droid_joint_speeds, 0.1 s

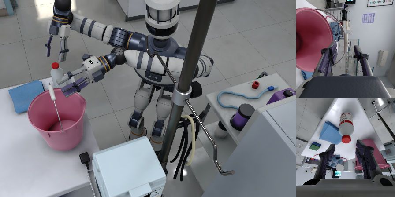R joints 156 83 97 112 -78 -111 32, 333 -396 1092, 53 0 -85, -1 100 -1, 60. L joints 145 -2 85 75 -125 -45 162, 538 -201 1199, 82 -55 -17, 13 -12 98, 50. Torso joints 402. Camera 1047 254 1966, -60 -16 -78, -37 93 8

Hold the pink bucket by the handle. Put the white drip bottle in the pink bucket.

[-0.03, 0.06, -0.02, 0.06, -0.02, 0.04, -0.01, 0.54, -0.02, -0.06, -0.01, -0.13, 0.06, 0.05, -0.09, 0.65, 0.000]
